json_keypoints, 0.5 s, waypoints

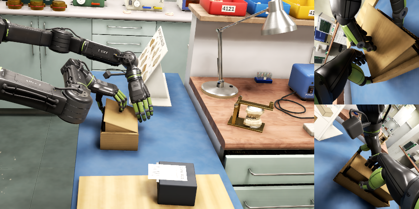R 511 57 97, 24 -2 -97, 96 -12 24, 55, tips 15 12 125, 21 81 126, 4 83 125, -13 77 122, -28 78 110. L 625 54 62, 30 -4 -95, 14 99 0, 51, tips 15 -14 125, 21 -80 125, 4 -80 125, -12 -81 122, -27 -83 109. Base. Camera 240 -1293 778, 29 86 -43, 96 -28 8
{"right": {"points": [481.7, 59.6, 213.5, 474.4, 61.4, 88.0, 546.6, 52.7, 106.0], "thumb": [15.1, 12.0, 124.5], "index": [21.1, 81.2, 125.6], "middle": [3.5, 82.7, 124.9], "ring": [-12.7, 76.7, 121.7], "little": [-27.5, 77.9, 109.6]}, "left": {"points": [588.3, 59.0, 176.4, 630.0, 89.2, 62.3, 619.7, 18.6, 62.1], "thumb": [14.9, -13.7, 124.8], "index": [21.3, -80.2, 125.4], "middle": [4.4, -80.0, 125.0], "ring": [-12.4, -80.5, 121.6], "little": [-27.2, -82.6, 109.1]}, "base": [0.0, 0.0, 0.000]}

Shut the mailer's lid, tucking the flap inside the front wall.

{"right": {"points": [490.1, 59.0, 209.1, 456.9, 63.5, 84.4, 550.9, 52.1, 95.4], "thumb": [15.2, 0.7, 124.8], "index": [21.1, 93.4, 125.6], "middle": [3.7, 93.1, 125.1], "ring": [-12.8, 93.5, 121.7], "little": [-27.5, 94.6, 106.7]}, "left": {"points": [587.5, 58.8, 175.9, 629.4, 88.8, 61.9, 618.7, 18.4, 61.6], "thumb": [15.1, -13.2, 125.0], "index": [21.3, -80.2, 124.4], "ring": [-12.4, -80.5, 121.5], "little": [-27.2, -82.8, 109.1]}}
